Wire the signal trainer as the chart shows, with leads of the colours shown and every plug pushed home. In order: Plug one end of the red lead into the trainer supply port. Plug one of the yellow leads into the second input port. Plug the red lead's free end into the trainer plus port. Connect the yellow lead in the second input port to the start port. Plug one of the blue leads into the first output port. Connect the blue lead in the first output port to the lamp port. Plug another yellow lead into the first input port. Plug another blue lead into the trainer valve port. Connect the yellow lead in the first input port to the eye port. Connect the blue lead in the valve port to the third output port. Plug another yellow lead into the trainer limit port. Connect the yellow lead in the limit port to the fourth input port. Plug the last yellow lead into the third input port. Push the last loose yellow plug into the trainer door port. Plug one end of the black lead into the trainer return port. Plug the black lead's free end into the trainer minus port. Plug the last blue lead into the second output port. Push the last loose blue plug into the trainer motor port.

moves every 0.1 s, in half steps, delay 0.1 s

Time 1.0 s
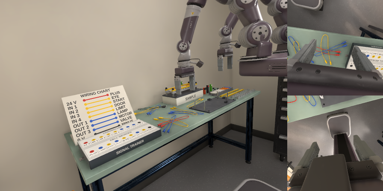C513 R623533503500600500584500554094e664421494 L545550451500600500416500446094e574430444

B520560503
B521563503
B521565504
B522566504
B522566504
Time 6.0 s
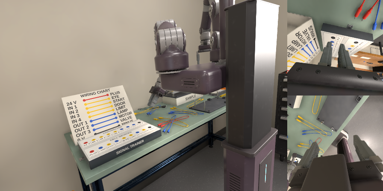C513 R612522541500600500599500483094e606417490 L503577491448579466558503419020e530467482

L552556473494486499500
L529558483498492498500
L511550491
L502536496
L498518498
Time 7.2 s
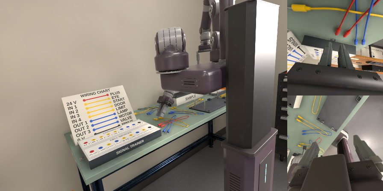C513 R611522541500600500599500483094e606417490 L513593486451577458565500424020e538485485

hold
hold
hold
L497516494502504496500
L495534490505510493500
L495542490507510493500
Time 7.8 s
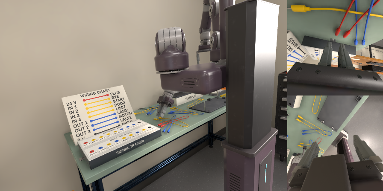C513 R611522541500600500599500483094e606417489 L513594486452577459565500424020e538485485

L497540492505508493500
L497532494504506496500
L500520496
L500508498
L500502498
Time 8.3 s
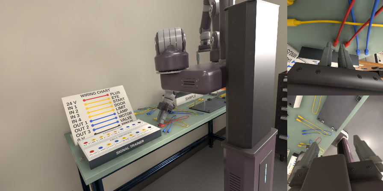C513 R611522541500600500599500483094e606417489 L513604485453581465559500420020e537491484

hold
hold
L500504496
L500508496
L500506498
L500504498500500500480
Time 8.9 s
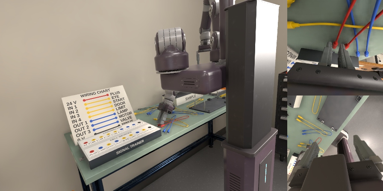C513 R611522541500600500599500483094e606417489 L513605484453581465559500420020e537492484

hold
hold
hold
L500498498
L500486498
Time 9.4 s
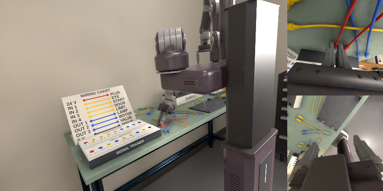C513 R611522541500600500599500483094e606417489 L513606484453581465559500420010e537493484

L498468498
L498444496502498500500
L497426492502496502500
L493416485507490505500
L487414473511482511500
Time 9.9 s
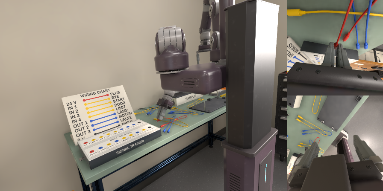C513 R611522541500600500599500483094e606417489 L512593484453582466561502421010e537477483

L480414458520470516500
L473414446526462520500
L468422437530456523500
L466432433533450527500
L459448431537446529500
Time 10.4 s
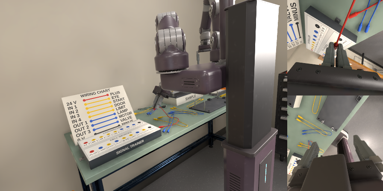C513 R611522541500600499599500483094e606417490 L507573473451581470578526443010e534458477

L455466432539444531500
L452482434539444531500
L448490439539444531500
L447494445539446531500
L443496451539448531500
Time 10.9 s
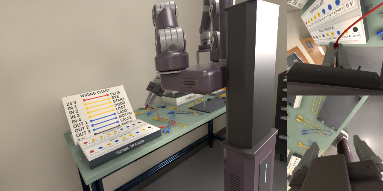C513 R611522541500600500599500483094e606417490 L495565456444578471581558501010e527451469

L438498458539448531500
L432498462541444530500
L427496469541444530500
L423496475541444532500
L418498482541444532500
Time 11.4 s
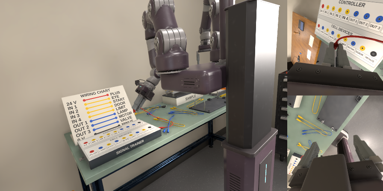C513 R611522541500600500599500483094e606417490 L476564445439573469543564563010e510454462

L413498488541444532500e436512480
L409496492541444532500
L407498497543444532500
L404498501543446532500
L404498505541446532500
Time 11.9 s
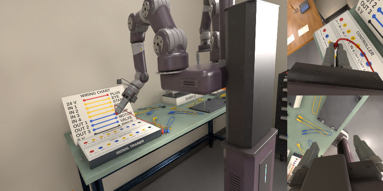C513 R611522541500600500599500483094e606417489 L452565443437568462485537592010e493458455

L408498507537448531500
L416500506532456525500
L432514500526468520500
L449530495517478514500
L467532491509490507500
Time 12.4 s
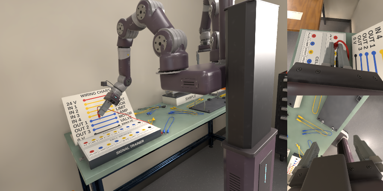C513 R611522541500600500599500483094e606417489 L430567444438566457445503583010e482466452

L483526492
L494514497
R502498498 L500504498
hold
hold
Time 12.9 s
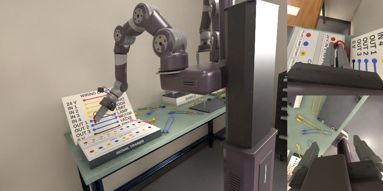C513 R611522540500600500599500483094e606417489 L427572444438566457443500582010e480469452

L491508491
L480518482
L469526473
L463532469
L459536466500500502500
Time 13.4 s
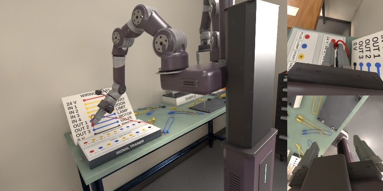C513 R611522541500600500599500483094e606417489 L422577440439566456443501582010e475475449

L459538466
L467536473
L478532482
L491524491
L500516496
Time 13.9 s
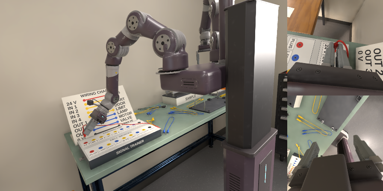C513 R611522540500600500599500483094e606417489 L413586433438565456442501582010e470484445

L502508498
hold
hold
hold
hold
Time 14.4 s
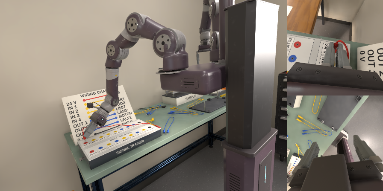C513 R611522540500600500599500483094e606417489 L413588433438565456443500582010e470486444

hold
L502498500
hold
hold
hold
L502500498
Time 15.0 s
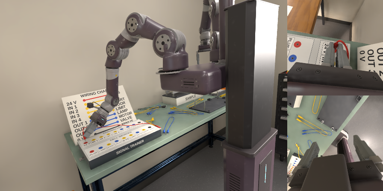C513 R611522540500600500599500483094e606417489 L413588433438565456443500582010e470486444

L502504498
L502508498
L500510500
L500510500
L502510500
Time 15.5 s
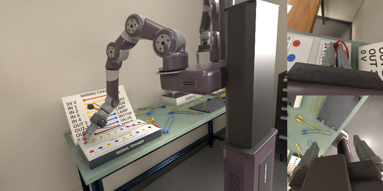C513 R611522540500600500599500483094e606417489 L413591433438565456443500582010e470489445

L502510498
L504512498
L504514498
L504514498
L504516498
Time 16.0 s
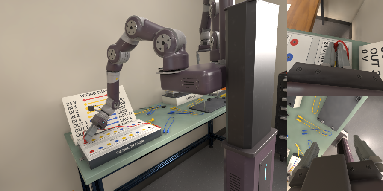C513 R611522540500600500599500483094e606417489 L413593433437564456443500582010e470491445

L504518498
L504522498
L504514498
L504510498
L504508498
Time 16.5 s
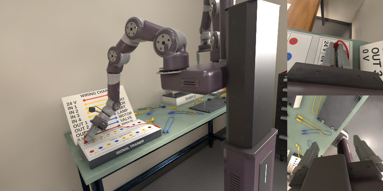C513 R612522540500600500599500483094e606417490 L413594433437563456443500582010e470493445

L504506498
L504504498
hold
hold
L500498498500500500500
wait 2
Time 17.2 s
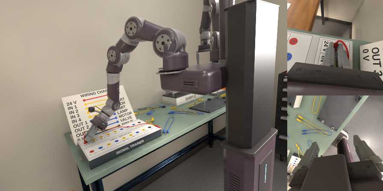C513 R611522541500600500599500483094e606417489 L413594433437564456443500582010e470492445

hold
L502498498500500500510
L502498498500500500507
hold
hold
L502498500
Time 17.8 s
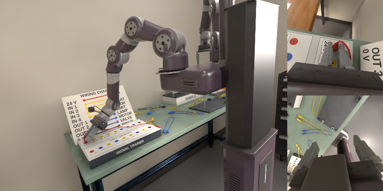C513 R611522540500600500599500483094e606417489 L413594433437564456443500582017e470492445

L508492503502500498500
L517482508504500496500
L526460516505500493500
L532442519507500489503
L532430521509504485500
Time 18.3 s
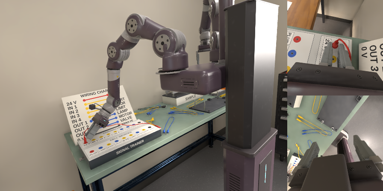C513 R611522540500600500599500483094e606417489 L417588435440568458443500582017e472481446

L532428523506510483500
L532440525499524484500
L531456529491542487500
L531474529483558492500
L531484531478566496500
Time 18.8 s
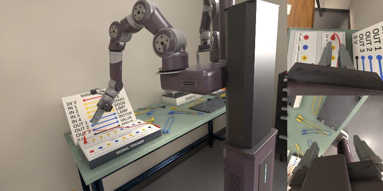C513 R611522540500600500599500483094e606417489 L425574442442575469459506591020e477465445

L531488533474570498500
L533488535474570500500
L533490535474570500500
L533492535474570502500
L533494531474566504500
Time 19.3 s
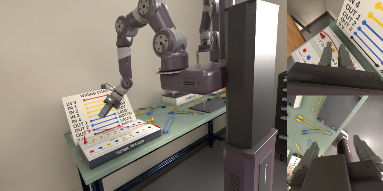C513 R611522540500600500599500483094e606417489 L433570451431572493521529593020e485461444

L533496531474564504500
L533496533474566506500
L535496533475568508500
L537498533473570511500
L537500533473570511500
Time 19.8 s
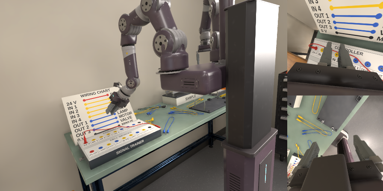C513 R611522541500600500599500483094e606417489 L444569462432570522570553548020e489460443

L537500535473568513500
L537498533473568515500
L537498533475570516500
L537498533476570518500
L537500531478566518500
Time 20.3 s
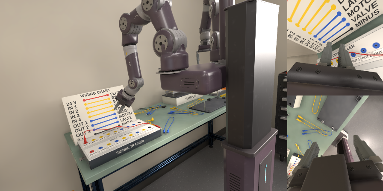C513 R611522541500600500599500483094e606417489 L453569470443570543574567491020e489460442

L537500529478564518500
L539500529478566520500
L539498529480568522500
L539498531480568522500
L539500531480568524500
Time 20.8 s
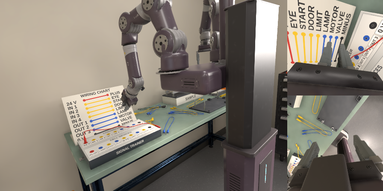C513 R611522541500600500599500483094e606417489 L465569480463572559532569436020e489459442

L541500528482570526500
L541498526484570526500
L541498526484570526500
L539500529484570526500
L539500527486566525500
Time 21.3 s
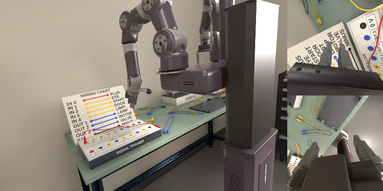C513 R611522541500600500599500483094e606417489 L475570487483575564475559423020e490457443

L536500525490564525500
L536502525490566525500
L538506523490570527500
L540508524492570527500
L540512522494570527500
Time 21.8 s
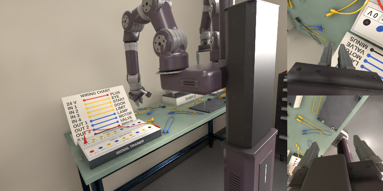C513 R611522541500600500599500483094e606417489 L486571495505581558417536457020e493457449

L538514523494570527500
L538518523496572526500
L538522523496570524500
L538526521498568524500
L534528519500562522500
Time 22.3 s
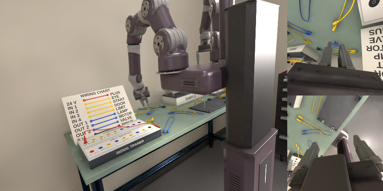C513 R611522541500600500599500483094e606417489 L497576502520587546403512519020e496461458

L528532516500552518500
L519542510499538512500
L513552505501524508500
L506544501
L502530498
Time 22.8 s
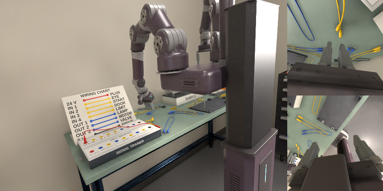C513 R611522541500600500599500483094e606417489 L502587505524590537416501554020e498469464

L500514496
hold
L500498496500500500500
L500498498
hold
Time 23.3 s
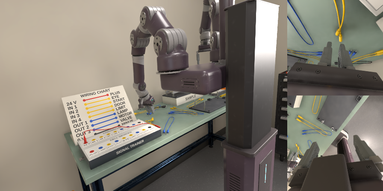C513 R611522540500600500599500483094e606417489 L503591505524590537416500554020e497473465

L498502496
L493514485498504502500
L487528473496506502500
L483536467496508502500
L481540468496508504500
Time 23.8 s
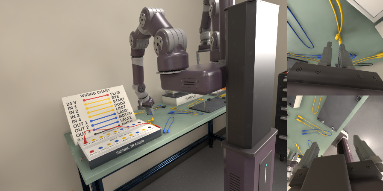C513 R611522541500600500599500483094e606417489 L501596502525591534418501557020e494478464

L488534477498506502500
L495526488
L500520496
L500514498
L500506498
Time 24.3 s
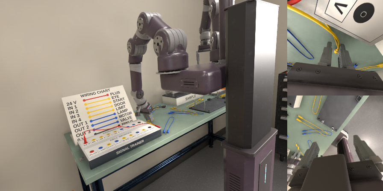C513 R611522541500600500599500483094e606417489 L499603498525591532420501560020e492483464

L500502500500500502522
L496500504
L491498507
L489498507
L491500507
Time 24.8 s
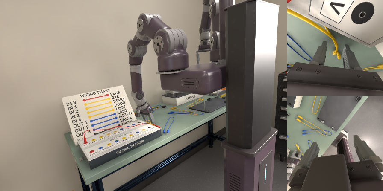C513 R611522541500600500599500483094e606417489 L498604499524592532420500560042e492485465

L494498505
L498494500
L500482500
L504466502500500500477
L513452511
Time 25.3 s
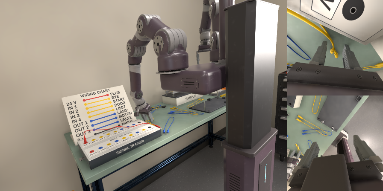C513 R611522541500600500599500483094e606417489 L496602501524592532420500560041e492481465

L522448520
L524454522
L522466518
L513480509
hold
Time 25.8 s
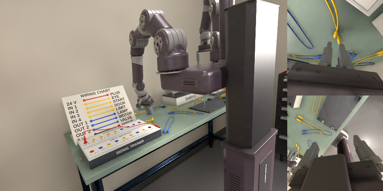C513 R611522541500600500599500483094e606417489 L502591506524592532420500560019e497472467

hold
hold
hold
hold
L498500498
hold
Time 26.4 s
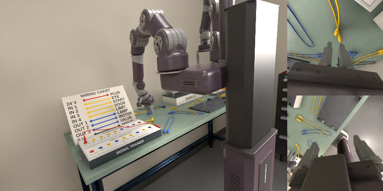C513 R611522541500600500599500483094e606417489 L502591506524592532420500560019e496472467

hold
L500500496
L500514496
Re500500502 L500530498e500534498
L498542498
L498544498
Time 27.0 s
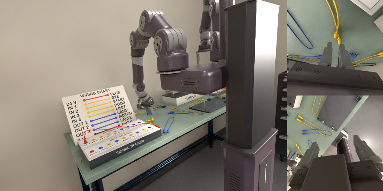C513 R611522541500600500599500483094e606417489 L501594506524592532420500560019e496476467

L498534498
L500522498
hold
L500500498
hold
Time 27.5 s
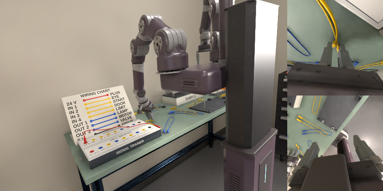C513 R611522541500600500599500483094e606417489 L501603506524592532420500560019e496484468

hold
L500504500
L500510502
L502510502
L502506500500500500481
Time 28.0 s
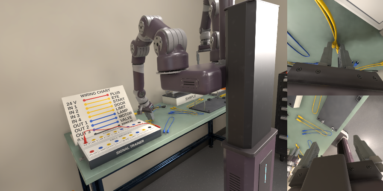C513 R611522541500600500599500483094e606417489 L501605507524592532420500560019e496486468

L500500498
hold
hold
L500496498
L500486498
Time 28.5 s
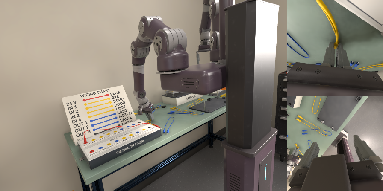C513 R611522541500600500599500483094e606417489 L501605507524592532420500560010e496486468

L500472496
L497448494
L495428492498502502500
L488420483497504508500
L477420472495506514500
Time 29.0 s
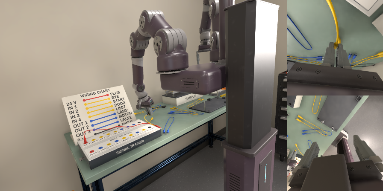C513 R611522541500600500599500483094e606417489 L500590505521593531421498561010e497471466

L462420459492508525500
L449422449487510533500
L440438437484512540500
L431460430480514544500
L422478421474516549500
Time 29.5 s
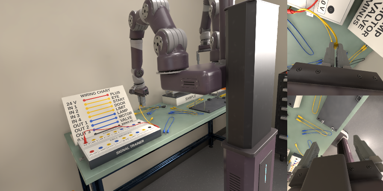C513 R611522540500600500599500483094e606417489 L487573493498597522429483568010e499453460

L413490412467516551500
L413494412462516550500
L415494411460514546500
L417486411458512544500
L417480409454512540500
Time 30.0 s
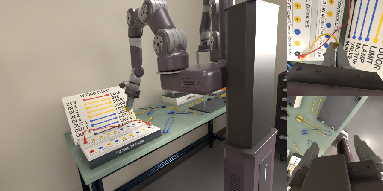C513 R611522541500600500599500483094e606417490 L465570471459591496448481583010e497450460

Re500502500 L424476415455510534500e473524517
L433480428461506530500
L445502447470504521500
L458524462481502514500
L474530478491502507500
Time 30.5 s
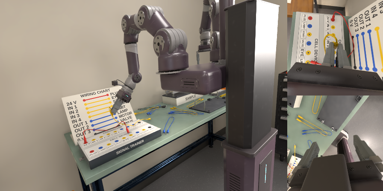C513 R611522541500600500599500483094e606417489 L446569452437572471457499590010e488459462

L487524489
L495512494
hold
hold
hold
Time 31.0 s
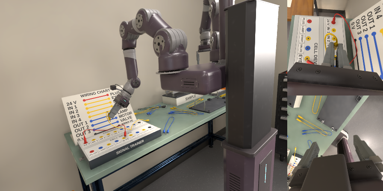C513 R611522540500600500599500483094e606417489 L444572451436571470458500591010e486463463

hold
hold
hold
hold
hold
